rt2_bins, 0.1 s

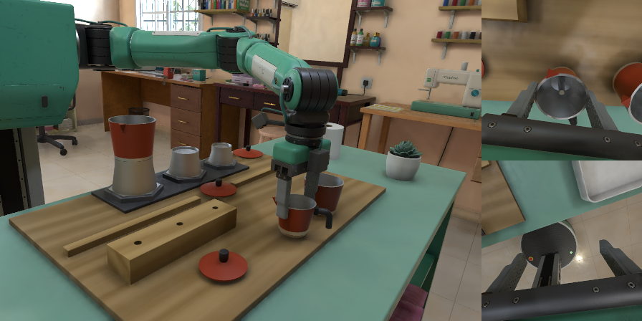R 381 -197 266, 1 0 -100, 0 -100 0, 110. L 753 328 73, 0 0 -100, -4 100 0, 70. Base. Camera 1099 -144 337, -69 65 -31, 67 74 6

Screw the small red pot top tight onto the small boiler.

0 128 128 128 128 128 128 0 125 129 137 128 128 140 117 128 128 128
